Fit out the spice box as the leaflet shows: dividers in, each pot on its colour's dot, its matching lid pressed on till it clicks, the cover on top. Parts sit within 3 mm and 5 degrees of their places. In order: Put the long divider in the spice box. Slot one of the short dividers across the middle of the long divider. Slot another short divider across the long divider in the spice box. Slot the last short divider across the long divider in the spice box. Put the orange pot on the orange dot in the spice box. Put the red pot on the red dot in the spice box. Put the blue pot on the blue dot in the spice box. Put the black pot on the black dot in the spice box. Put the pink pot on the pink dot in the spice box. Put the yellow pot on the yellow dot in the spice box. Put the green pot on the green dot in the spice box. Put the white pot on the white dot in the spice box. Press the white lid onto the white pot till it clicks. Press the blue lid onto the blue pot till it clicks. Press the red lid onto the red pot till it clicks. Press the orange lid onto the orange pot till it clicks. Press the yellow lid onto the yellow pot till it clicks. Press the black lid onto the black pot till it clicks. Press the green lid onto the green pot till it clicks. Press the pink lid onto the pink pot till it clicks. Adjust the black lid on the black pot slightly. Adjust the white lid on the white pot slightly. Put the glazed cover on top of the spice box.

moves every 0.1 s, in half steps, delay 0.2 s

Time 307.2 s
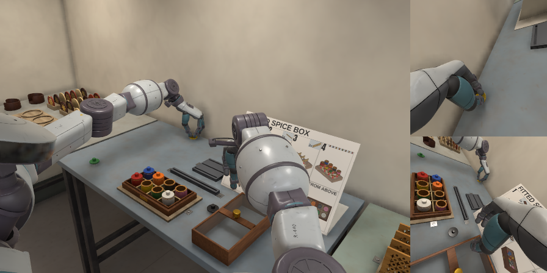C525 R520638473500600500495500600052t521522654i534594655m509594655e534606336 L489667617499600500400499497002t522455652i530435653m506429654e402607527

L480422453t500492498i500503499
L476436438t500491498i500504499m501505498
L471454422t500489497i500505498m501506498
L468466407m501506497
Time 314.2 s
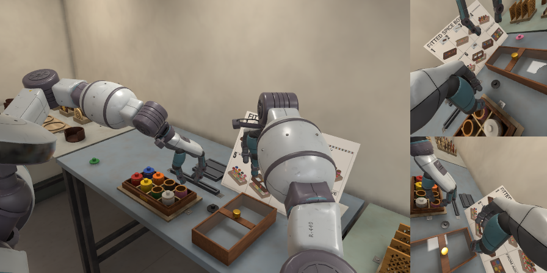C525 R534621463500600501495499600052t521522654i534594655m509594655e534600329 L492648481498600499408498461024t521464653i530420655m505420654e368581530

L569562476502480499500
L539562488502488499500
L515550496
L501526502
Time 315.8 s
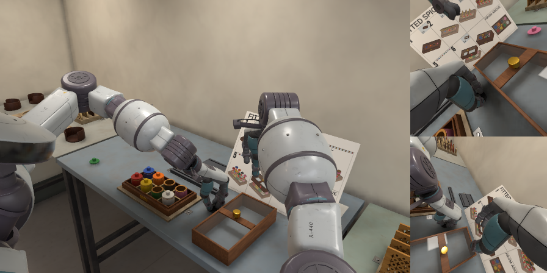C525 R534621463500600501495499600052t521522654i534594655m509594655e534600329 L507669475499600500415499448009t521458653i530430655m506428654e392584527

Lm500505500
Li500499499m500505500
Lt501495499i500504498m500500499
Lt501489497i500507497m501501498
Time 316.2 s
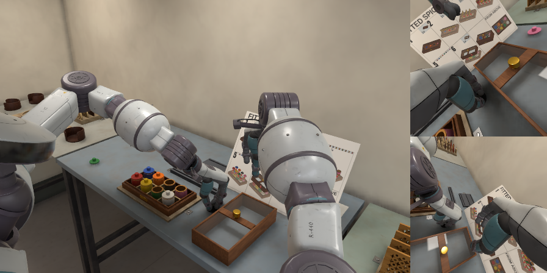C525 R534621463500600501495499600052t521522654i534594655m509594655e534600329 L507669475499600500415499448007t521461653i530434655m505433655e392584527

hold
hold
L500500500m500503499
hold
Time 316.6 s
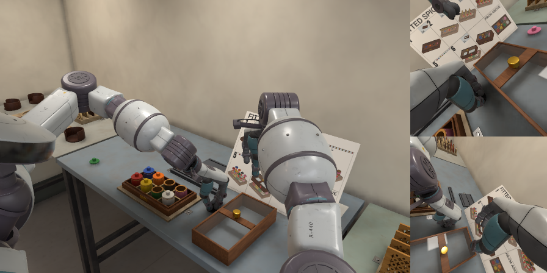C525 R534621463500600501495499600052t521522654i534594655m509594655e534600329 L507669475499600500415499448003t521458652i530437654m506432654e392584527

hold
L500486500t501491498e494498502
L498466501i499505499e490490500
L494442505e480480500
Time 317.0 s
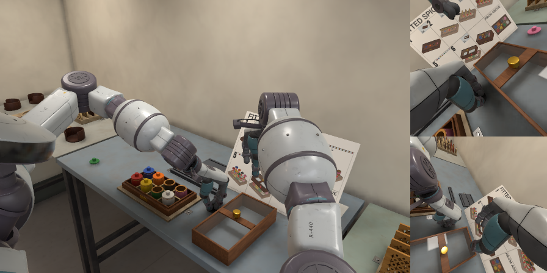C525 R534621463500600501495499600052t521522654i534594655m509594655e534600329 L507668475499600500415499448003t521458652i530437654m506432654e392584527

L483426510t501490497i499507498m500505498e466472501
L462420523i500508497e438474507
L440428537500498500500t501489497e416486511
L423450550t501488497m501505498e398506514
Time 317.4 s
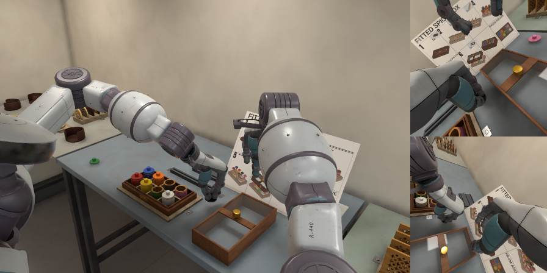C525 R534621463500600501495499600052t521522654i534594655m509594655e534600329 L503655478499600500415499448002t521457653i530438654m505433654e385579528

L412474556t501487497m501506498
L407492560i499506498
L409498558i499507498m500507497
L415502554
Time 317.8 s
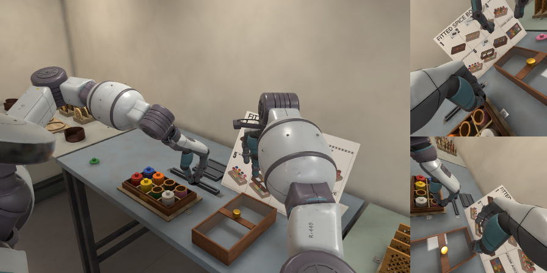C525 R534621463500600501495499600052t521522654i534594655m509594655e534600329 L486648488500600500415500447000t521456653i530439654m506432655e362583530

L425506546t501487496i499508497m501509496
L445508536
L464512525
L482508513
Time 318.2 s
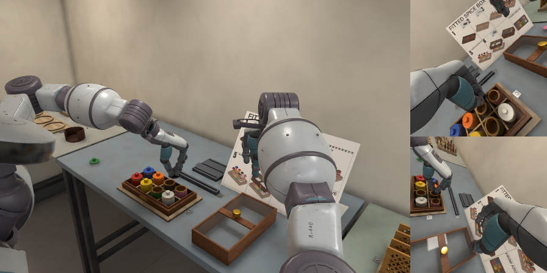C525 R534621463500600501495499600052t521522654i534594655m509594655e534600329 L471649498500600500415500447000t521456653i529440654m506432655e341590530

hold
hold
hold
L500512497t502488497i500505498m500506498
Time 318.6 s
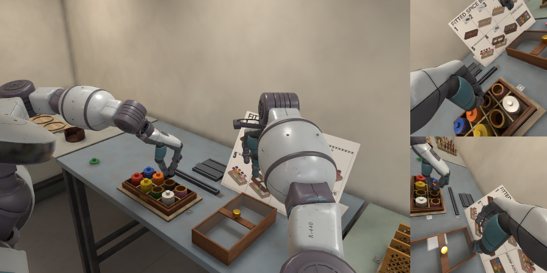C525 R534621463500600501495499600052t521522654i534594655m509594655e534600329 L469650500499600500415499447000t521456653i529440654m506432655e338592529

L502524496t501489497i500504498e505514504
L502528499t501490498i500504499e502514503
L501524502t501492498
L500518500i500504499
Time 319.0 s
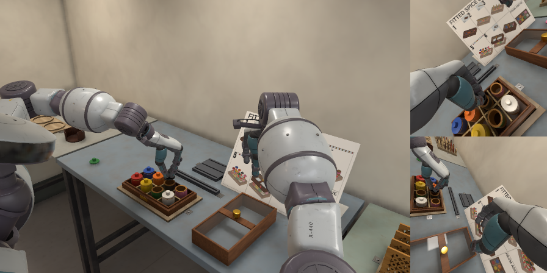C525 R534621463500600501495499600052t521522654i534594655m509594655e534599329 L469653499499600500415499447000t521456653i530440654m505432655e339594530

L499514498
L500512500t501493498i499503499m501505498
L500510500t500493498
L500510500
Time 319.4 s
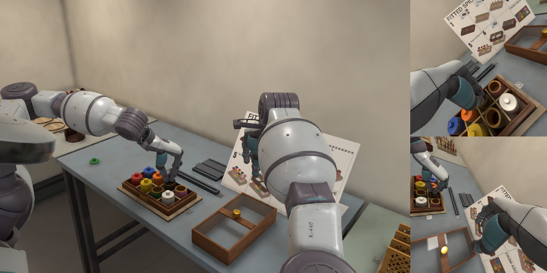C525 R534621463500600501495499600052t521522654i534594655m509594655e534600329 L469656499499600500415499447000t522456654i530440654m505432655e339594530

L500514500
L500520500i500502499
L500524500
Li500503499
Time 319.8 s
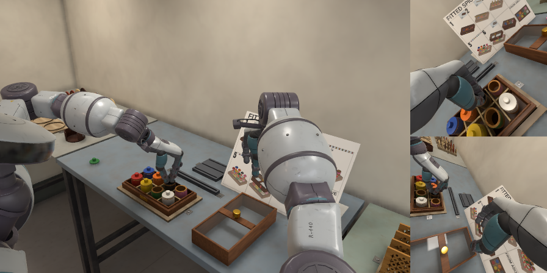C525 R534621463500600501495499600052t521522654i534594655m509594655e534600329 L469657499499600500415500447000t521457654i529441654m505433655e339594530

hold
hold
L500512500t500496499i500501499m500502499
L500504500t499500500i500501500m500501500
L500500500500502500500t500501500i500499500m500499500
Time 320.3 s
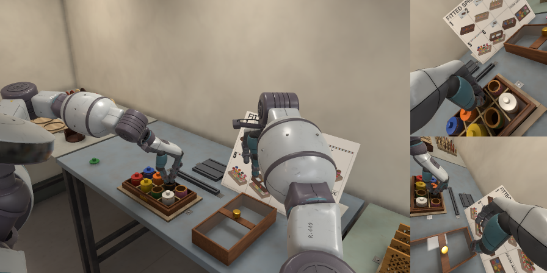C525 R534621463500600501495499600052t521522654i534594655m509594655e534600329 L469657499499600500415499447000t521457653i530441654m505433655e340594530

Lt500501500
Lm500498500
Lt500501500i500498501
L500500500t500505500i500494501m500495500
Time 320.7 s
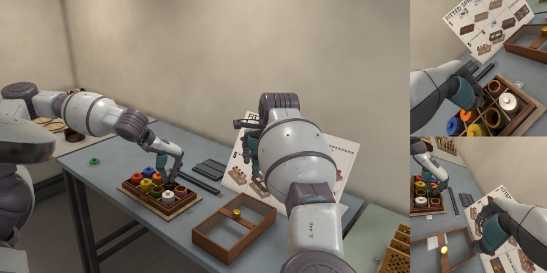C525 R534621463500600501495499600052t521522654i534594655m509594655e534600329 L469657499499600500415499448003t521459654i530440654m505431655e339594530

Lt500507500i500484501m501490500
Lt501509499i500477499m501487499
Lt501505500i500479499m501491500
Lt500501500i500483498m500497500
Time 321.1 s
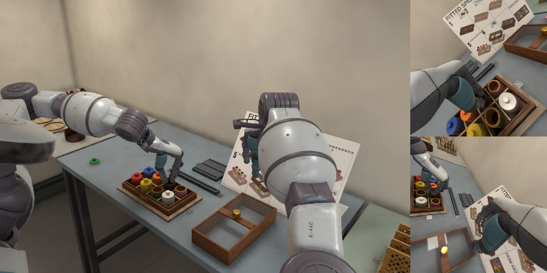C525 R534621463500600501495499600052t521522654i534594655m509594655e534600329 L469657499499600500415499448015t521464654i530433655m505424655e339594530

Lt500498500i500498500m500501500
Lt500497500i500504501
Li500506501
Lm500501500
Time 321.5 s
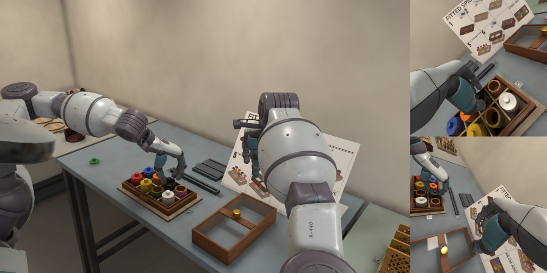C525 R534621463500600501495499600052t521522654i534594655m509594655e534600329 L469657499499600500415499448029t521466653i530415654m506419655e339594530

hold
L500498500
L500486500
L498470501
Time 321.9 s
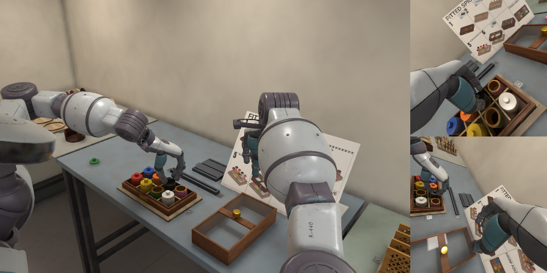C525 R534621463500600501495499600052t521522654i534594655m509594655e534600329 L469657499499600500415499448025t522465653i530419655m506420654e339594530

L482458513
L459452528500502500500
L432460546500510500500
L415474556500516500500
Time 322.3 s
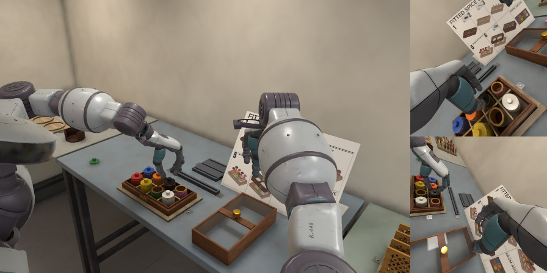C525 R534621463500600501495499600052t521522654i534594655m509594655e534600329 L466649502499600500414499448025t522465653i530420655m506420654e334594529

L406488565498522501500
L406494565498526501500
L406498565500526500500
L406500565500526500500e412570449
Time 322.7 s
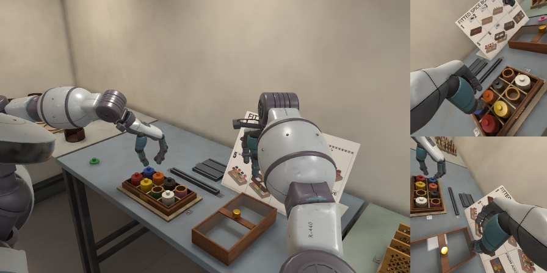C525 R534621463500600501495499600052t521522654i534594655m509594655e534600329 L448645514499600500408499461025t521465653i530420655m506420654e311609521

L404500565501526502500e424560449
L405500566500526503500
L405502566500526503500
L408500567498528501500
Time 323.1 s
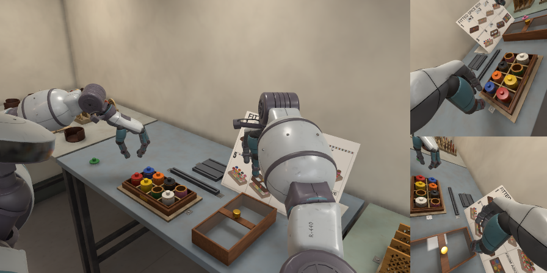C525 R534621463500600501495499600052t521522654i534594655m509594655e534600329 L428645527500600501402500479025t521465653i530420655m506420654e294623511

L406502565501528502500
L406500565501526502500e474526472
L405504564500526503500
L406510565500526503500
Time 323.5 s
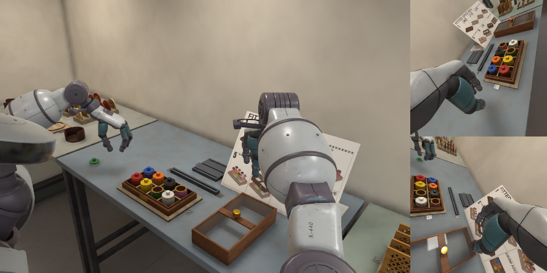C525 R534621463500600501495499600052t521522654i534594655m509594655e534600329 L409645541500600501400500498025t521465653i530420655m506420654e287632503

L408522564500526503500
L412534563500526503500
L428550551500520503500
L446564538500514503500e486506485
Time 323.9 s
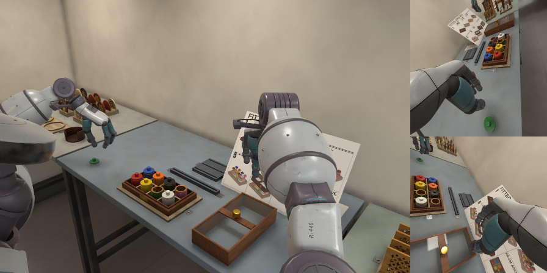C525 R534621463500600501495499600052t521522654i534594655m509594655e534600329 L390649553500600500401500516025t521465653i530420655m506420654e283636499

L468562524
L486550511502504503500
L497528502
L500512500
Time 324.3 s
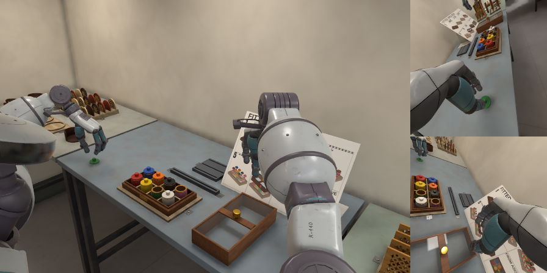C525 R534621463500600501495499600052t521522654i534594655m509594655e534600329 L383660559500600500403500523025t521465653i530420655m506420654e281638496

hold
hold
L500512500t500499500i500501500m500501500
L502526499t500495500i500504500m500504500
L500532500i500505500m500505500
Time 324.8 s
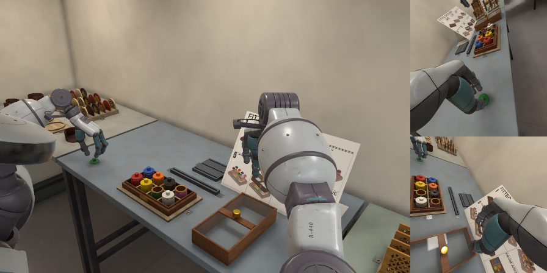C525 R534621463500600501495499600052t521522654i534594655m509594655e534600329 L382662559499600501403499523025t521465653i530420655m506420654e281639496

L500526500t500495500i500505500m500505500
L500516500t500495500i500505500m500505500
Lt500495500i500505500m500505500
Lt499500500i500505500m500505500
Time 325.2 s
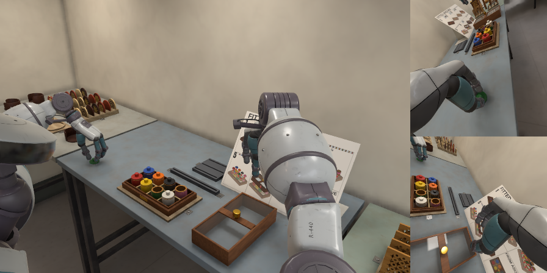C525 R534621463500600500495500600052t521522654i534594655m509594655e534600329 L382668559499600500403499523014t522459653i530425655m506425655e280640495

Lt500501500i500506500m500505500
Li500505500m500501500
Li500506500m500499500
Lt500492498i500502499m500502499
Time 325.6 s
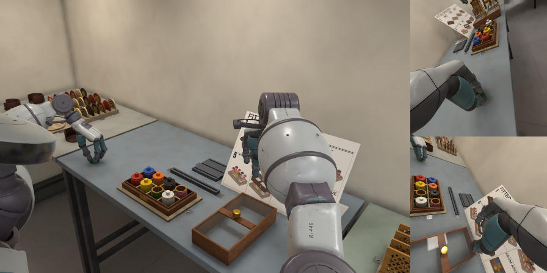C525 R534621463500600501495499600052t521522654i534594655m509594655e534600329 L383668559499600501403499523008t521459654i530431655m506430655e280640495

Lt501487496i500504497m500504498
L500498500
L500484500
L502466499t500492498i500502499m500505498
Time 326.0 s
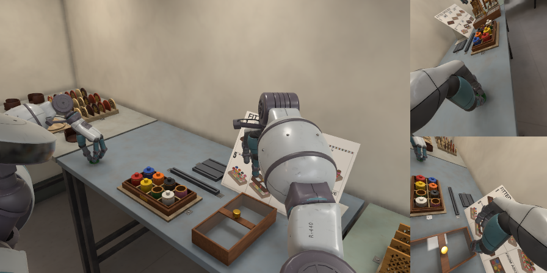C525 R534621463500600501495499600052t521522654i534594655m509594655e534600329 L383668559499600501403499523002t522455653i530435654m506430655e280640495

L510442493
L520426483
L538422467e513476520
L553430450e513474520
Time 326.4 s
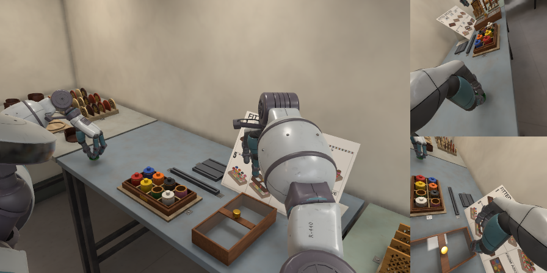C525 R534621463500600500495500600052t521522654i534594655m509594655e534600329 L384660558499600501403499523001t522454653i530435653m505430655e282638497

L568446437e517476522
L576462431t499492498i499503500m501506498e520482523
L580480427497500500500e520480523
L582490426t499491497i499504499m501507497e520478523
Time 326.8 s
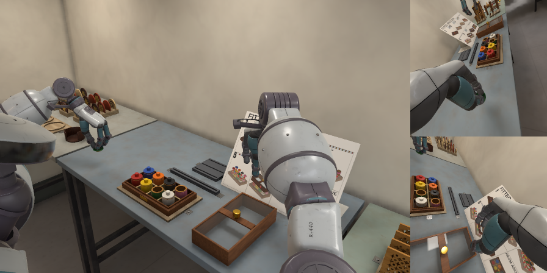C525 R534621463500600500495500600052t521522654i534594655m509594655e534600329 L395647547499600501403499523001t522454653i530435653m505430655e285633501

L582496423499500498500t499489496i500504498e520476523
L582500423t499488496i500504498m501508496e524474525
L582502423i500505498m501509496e525470526
L582500423t499488496
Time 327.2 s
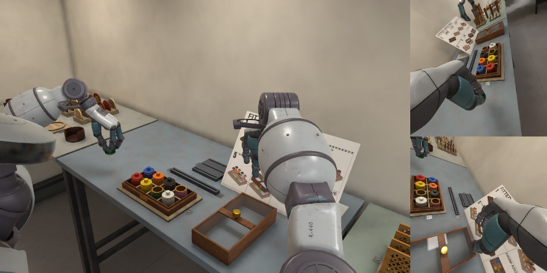C525 R534621463500600500495500600052t521522654i534594655m509594655e534600329 L411645532498600501403498523001t522454653i530435653m505430655e290628507

L582502423
L584502425
L584502425
L582502423
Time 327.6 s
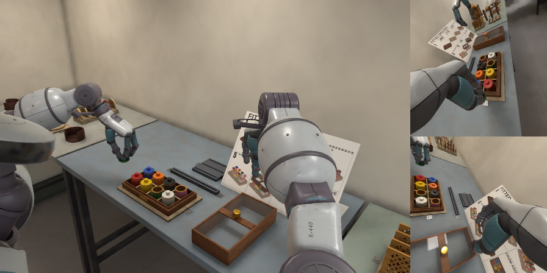C525 R534621463500600500495500600052t521522654i534594655m509594655e534599329 L428645516498600500403498523000t522454653i530436653m505430655e298620514

L582502423
L581504424
L576508431
L569512438
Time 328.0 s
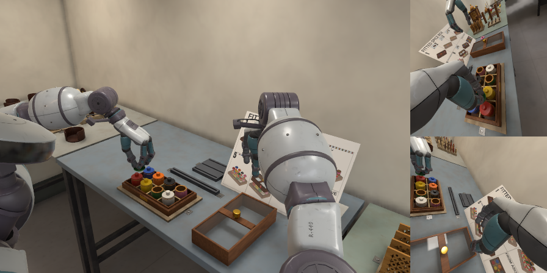C525 R534621463500600500495500600052t521522654i534594655m509594655e534599329 L445645501498600500403498523000t522454653i530436653m505430655e312608522

L551518454
L531518472e534486512
L514514489
Lt498492497i500501500m501508496
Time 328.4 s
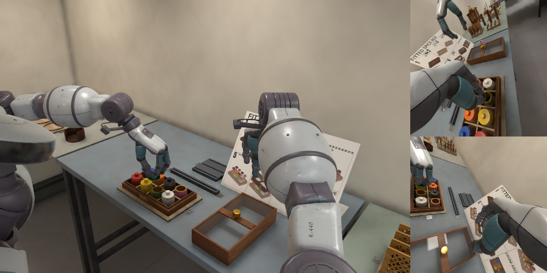C525 R534621463500600500495500600052t521522654i534594655m509594655e534600329 L457648489498600500403498523000t522454653i530436653m505430655e323600526

hold
Li500501500
L500502500t497492498m501507497
L497512500t497493498i500499500
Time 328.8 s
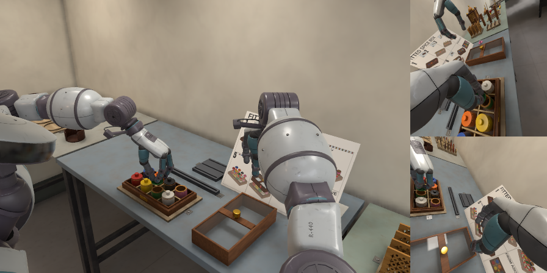C525 R534621463500600500495499600052t521522654i534594655m509594655e534600329 L458649489499600500403499523001t522454653i530436654m506430655e324600526

L497524500t497494498m500506497
L497528500t498495498m500506497
L500524500m500506498
L500518500t498495499
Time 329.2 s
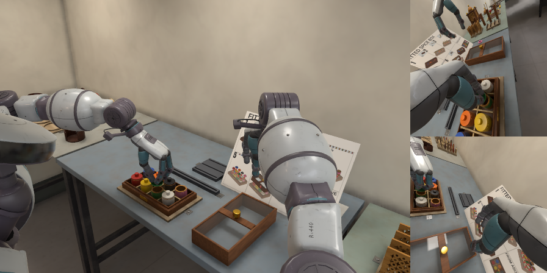C525 R534621463500600501495499600052t521522654i534594655m509594655e534600329 L457652488499600500403499523002t521455653i530435654m506430655e323601526

L500514500
L500510500
L500510500
L500510500
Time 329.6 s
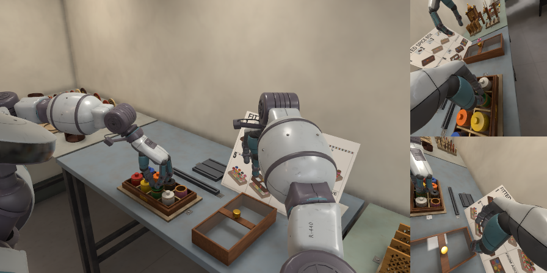C525 R534621463500600501495499600052t521522654i534594655m509594655e534600329 L457656488499600500403499523002t521455653i530435654m505430655e323602526

L500512500
L500518500
L500522500t498493498m501506497
Lt501493498i500502500m501504499
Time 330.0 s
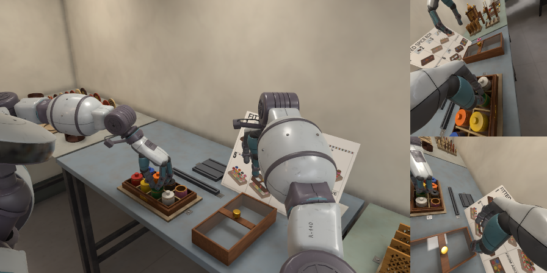C525 R534621463500600501495499600052t521522654i534594655m509594655e534600329 L458657488500600500403500523002t521455653i530435654m505430655e323602526

hold
Lm500504499
L498520501
Lt500495498m500503499
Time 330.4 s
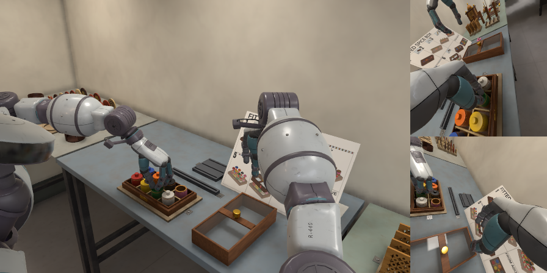C525 R534621463500600501495499600052t521522654i534594655m509594655e534600329 L458657488500600501403499523002t522455653i530435654m506431655e323602526

L498512501t500498500i500501500m500501500
L498504501t500501500i500499500m501500500
L498500501m500499500
L500500500t500501500i500498500m500499500
